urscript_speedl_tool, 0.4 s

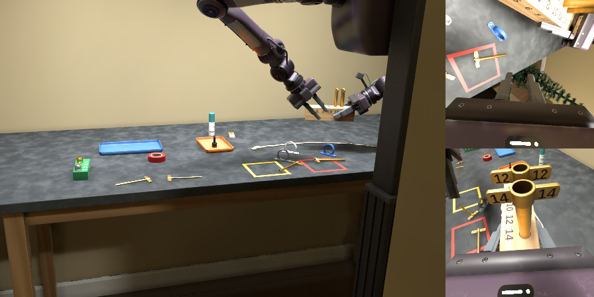R 437 402 1705, -84 53 6, 7 1 100, 50. L 353 367 1578, 70 71 1, 71 -70 11, 26. Base. Camera 543, 1 31 95, 100 -2 0

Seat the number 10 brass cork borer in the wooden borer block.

speedl(in_tool([0.000, 0.000, 0.000, 0.00, 0.00, 0.00]), a=5) # right
rq_move(163) # right
speedl(in_tool([-0.081, -0.072, 0.078, 0.02, 0.12, 1.71]), a=5) # left
rq_move(195) # left
set_base([0.000, 0.000, 0.000])
